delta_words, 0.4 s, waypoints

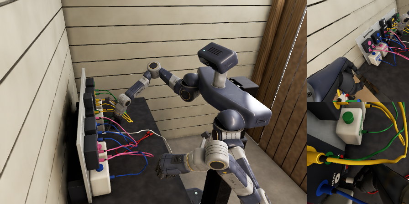R -279 884 1121, -42 63 -66, -8 69 72, 0, tips 14 35 126, 16 52 126, 7 45 65, -10 42 58, -22 41 53. L 58 628 553, -17 96 22, 95 22 -20, 12, tips 15 -28 124, 16 -66 125, 6 -44 75, -10 -40 66, -21 -39 59. Base. Camera 1014, 1 51 86, 100 -2 0

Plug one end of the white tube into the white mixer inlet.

R right 0t502512497i502490497m500500499r500500500l500500500 L right 0 close 1t500500500i500500500m500500500r500500499l501500499 B500500500
